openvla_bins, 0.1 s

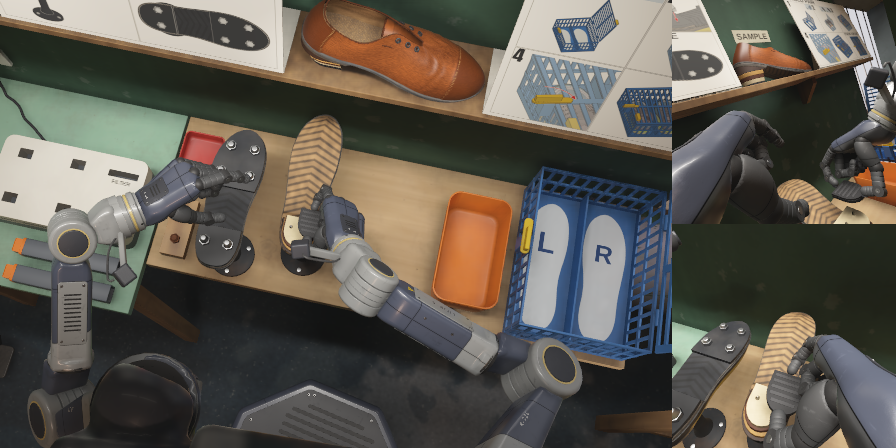R -47 0 1219, -51 11 85, 21 -94 25, 28, tips 16 18 107, 17 76 108, 6 45 65, -10 42 58, -22 41 53. L -163 -40 1105, 72 5 69, -52 70 49, 45, tips 15 -5 124, 15 -88 125, 6 -43 74, -9 -40 66, -21 -39 60. Base. Camera 1407, 0 -28 -96

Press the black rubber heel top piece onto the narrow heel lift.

123 129 131 129 130 128 33 128 128 128 128 128 128 128 128 128 128 128 128 128 128 128 128 128 128 128 128 128 121 128 128 128 128 128 128 128 128 128 128 128 128 128 128 128 128 128 128
